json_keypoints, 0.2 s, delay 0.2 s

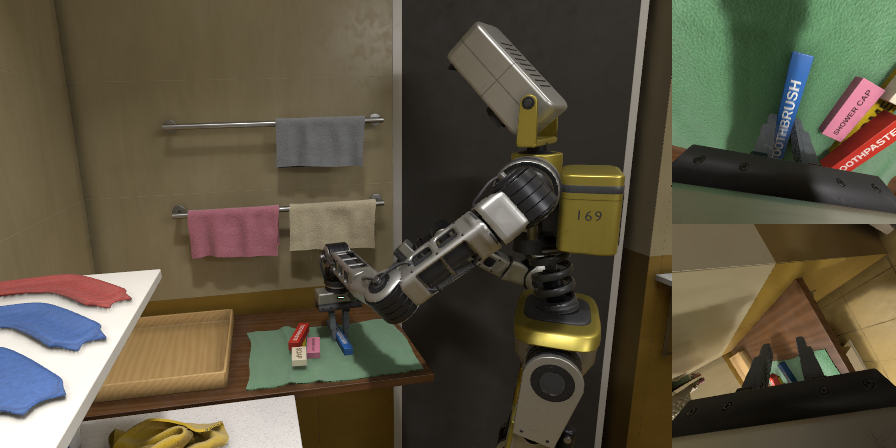R 413 -110 94, 69 11 -71, -70 -11 -70, 34. L 476 109 22, 0 0 -100, 77 64 0, 21. Base. Camera -9 1129 571, 42 -88 -23, -91 -42 -3
{"right": {"points": [330.1, -123.9, 179.7, 432.3, -107.3, 113.3, 394.3, -112.9, 75.4]}, "left": {"points": [476.5, 109.3, 141.9, 492.1, 122.6, 21.9, 460.7, 96.2, 21.9]}, "base": [0.0, 0.0, 0.000]}

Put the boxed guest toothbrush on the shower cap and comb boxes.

{"left": {"points": [478.0, 112.2, 158.5, 491.3, 123.5, 38.5, 464.5, 101.0, 38.5]}}
